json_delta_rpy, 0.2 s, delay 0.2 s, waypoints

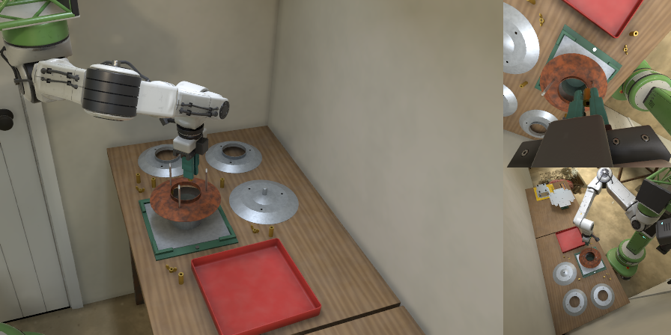R 600 -217 237, 0 0 -100, -90 -44 0, 13. Base. Camera 5 -1142 1044, 54 61 -58, 78 -63 6

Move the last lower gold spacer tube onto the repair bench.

{"arm": {"position": {"x": 71.4, "y": -68.6, "z": -1.2}, "rotation": {"roll": -0.2, "pitch": -0.1, "yaw": -14.4}, "grip": 0.10}, "base": {"forward": 0.1, "left": 0.0, "turn_left": 0.0}}
